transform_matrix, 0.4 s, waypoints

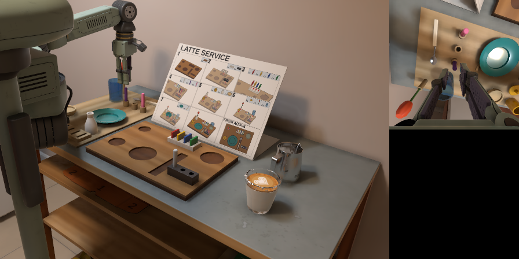R 757 276 121, 0 0 -100, -97 -26 0, 25. Base. Camera -167 -689 546, 74 51 -43, 59 -81 6
matrix: 0.257 -0.966 -0.002 0.757 -0.966 -0.257 -0.001 0.276 0.000 0.002 -1.000 0.121; gripper: 0.025
base: 0.000 0.000 0.000

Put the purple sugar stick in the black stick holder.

matrix: 0.251 -0.968 0.001 0.757 -0.968 -0.251 0.003 0.275 -0.003 -0.002 -1.000 0.113
